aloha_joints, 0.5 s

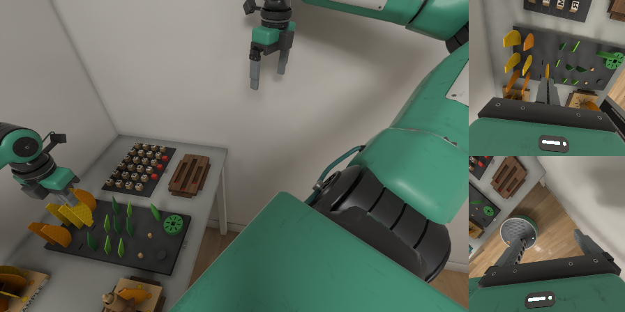R joints 15 111 -1 110 114 -96 18, 410 -527 402, 0 0 -100, 0 -100 0, 110. L joints 94 14 -101 81 95 -80 7, 635 4 172, 0 0 -100, -85 -53 0, 2. Torso joints 688. Base. Camera 110 -62 654, 47 -52 -71, -74 -67 0
[1.635, 0.252, -1.767, 1.412, 1.659, -1.398, 0.130, 0.02, 0.266, 1.938, -0.023, 1.923, 1.995, -1.678, 0.322, 1.00, 0.688, 0.000, 0.000, 0.000]

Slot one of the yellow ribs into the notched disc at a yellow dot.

[1.697, 0.285, -1.757, 1.823, 1.653, -1.394, 0.503, 0.00, 0.261, 1.940, -0.018, 1.921, 1.996, -1.678, 0.321, 1.00, 0.687, 0.000, 0.000, 0.000]
